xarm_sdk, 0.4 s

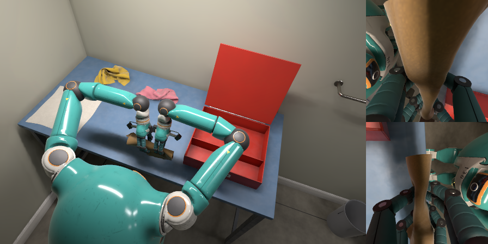R 323 -51 142, -34 -1 -94, -94 -1 34, 4, tips 0 -24 144, 12 -3 145, -12 -2 146. L 326 19 115, -34 -22 -91, 94 -8 -34, 0, tips 0 9 143, 12 -2 145, -12 -5 146. Base. Camera -148 -266 1053, 59 15 -79, 34 -94 7
right.set_servo_cartesian([323.2, -50.7, 142.3, 160.2, -0.2, -89.5])
right.set_gripper_position(30)
right.move_thumb(0.0, -24.1, 144.0)
right.move_index(11.5, -3.0, 145.2)
right.move_middle(-11.5, -2.1, 145.5)
left.set_servo_cartesian([326.3, 18.5, 115.2, -159.8, 13.5, 90.1])
left.set_gripper_position(0)
left.move_thumb(0.0, 9.1, 143.2)
left.move_index(11.5, -2.0, 144.8)
left.move_middle(-11.5, -5.1, 146.2)
base.move(0.0, 0.0, 0.0)

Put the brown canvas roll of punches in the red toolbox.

right.set_servo_cartesian([322.9, -51.7, 142.1, 160.1, -0.3, -89.6])
right.set_gripper_position(0)
right.move_thumb(0.0, -15.8, 141.4)
right.move_index(11.5, -9.6, 141.7)
right.move_middle(-11.5, -9.7, 141.7)
left.set_servo_cartesian([326.5, 17.9, 116.7, -159.9, 13.5, 90.2])
left.set_gripper_position(1)
left.move_thumb(0.0, -0.6, 139.0)
left.move_index(11.5, 5.8, 141.1)
left.move_middle(-11.5, 5.1, 141.7)
base.move(0.0, -49.7, 0.1)
